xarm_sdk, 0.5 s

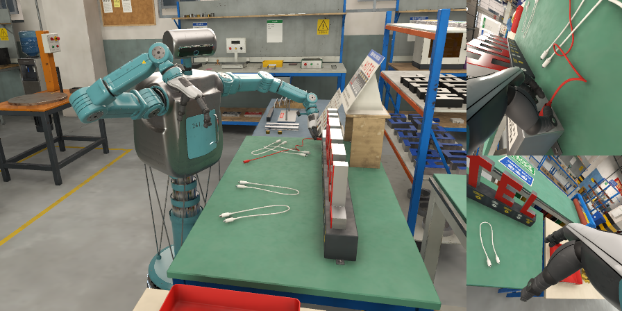R 416 -354 371, 0 0 -100, 100 0 0, 96, tips 15 -12 123, 21 106 124, 4 106 125. L 424 605 39, 34 12 -93, -33 94 0, 11, tips 17 -28 106, 18 -65 107, 6 -43 74. Base. Camera 1198 -1206 675, -56 75 -35, 81 59 -3
right.set_servo_cartesian([416.2, -354.5, 370.7, -180.0, 0.0, 90.1])
right.set_gripper_position(850)
right.move_thumb(15.0, -12.0, 123.1)
right.move_index(21.2, 105.6, 124.3)
right.move_middle(4.0, 106.3, 125.3)
left.set_servo_cartesian([423.5, 605.5, 39.4, 180.0, 20.9, -160.6])
left.set_gripper_position(99)
left.move_thumb(17.5, -28.3, 106.3)
left.move_index(17.8, -65.4, 107.4)
left.move_middle(6.3, -43.4, 74.1)
base.move(0.0, 0.0, 0.0)

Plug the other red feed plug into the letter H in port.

right.set_servo_cartesian([415.9, -354.6, 370.8, -180.0, 0.1, 90.1])
left.set_servo_cartesian([377.1, 517.5, 61.9, 180.0, 23.5, -189.8])
left.set_gripper_position(98)
left.move_thumb(17.4, -28.2, 106.3)
left.move_index(17.9, -65.8, 107.1)
left.move_middle(6.3, -43.5, 73.7)
base.move(-0.1, 0.0, 0.0)
